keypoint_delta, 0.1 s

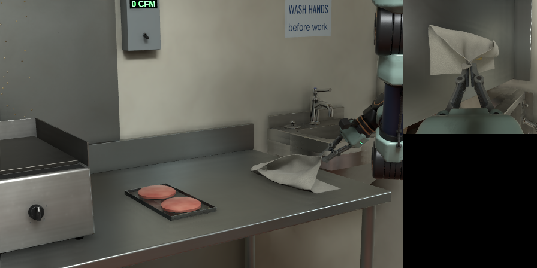R 370 431 1795, -71 67 22, -41 -65 65, 3. Base. Camera 521, 0 20 98, 100 1 0

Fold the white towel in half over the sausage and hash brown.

R529535511473474485473465489 B500500500
